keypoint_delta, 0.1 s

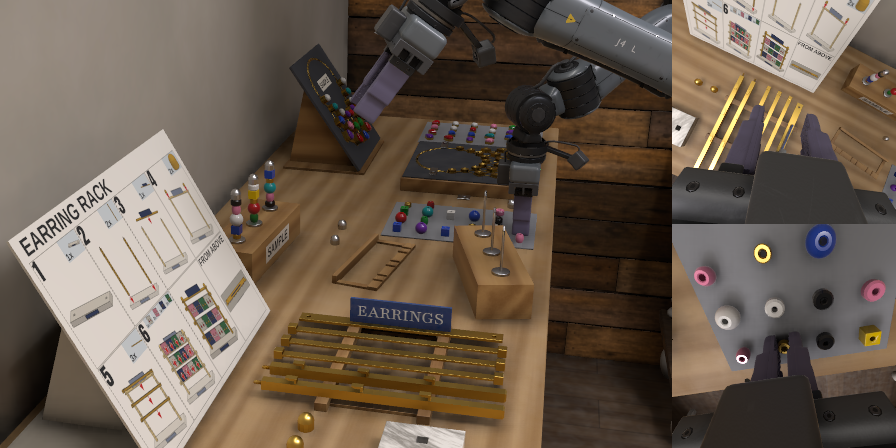R 328 638 1638, 0 100 0, 21 0 98, 12. L 41 315 1214, -57 82 -3, -5 -1 100, 40. Base. Camera 655, 0 36 93, 100 -1 0

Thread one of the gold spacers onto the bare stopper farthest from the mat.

R500478497501501504498501495 B500500500
